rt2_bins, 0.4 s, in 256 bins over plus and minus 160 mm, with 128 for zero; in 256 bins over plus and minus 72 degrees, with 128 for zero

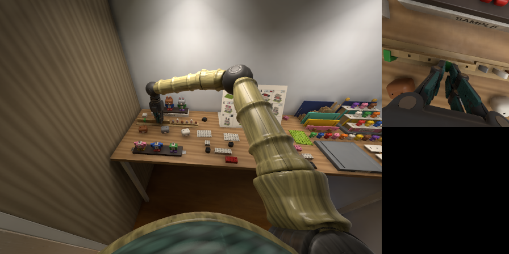R 884 -13 814, 0 -1 -100, -44 -90 1, 12. Base. Head -16 41. Camera 131 -24 1376, 72 -21 -66, -28 -96 0

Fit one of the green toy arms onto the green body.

0 128 128 136 128 128 128 255 128 128 128 128 128
